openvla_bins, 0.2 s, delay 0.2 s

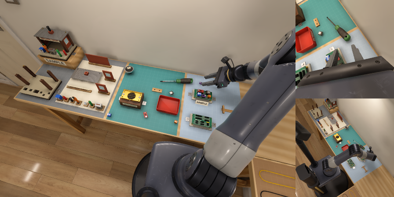R 326 -101 779, -58 9 81, 46 -78 42, 44. Base. Head 14 60. Camera 706, 0 -50 -86

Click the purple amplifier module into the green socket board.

129 128 134 128 127 129 101 128 128 128 128 128
